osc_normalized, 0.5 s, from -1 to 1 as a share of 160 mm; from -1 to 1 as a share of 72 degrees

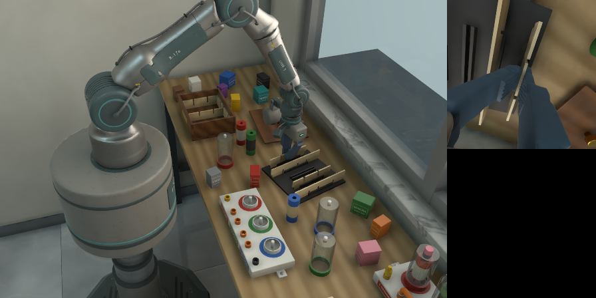R 561 152 32, -1 -1 -100, -43 90 0, 3. Base. Camera 249 -1014 1000, 6 78 -62, 100 -9 -1

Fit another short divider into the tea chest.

[-0.004, 0.004, 0.420, 0.000, -0.001, 0.007, 1.00, 0.000, 0.000, 0.000]
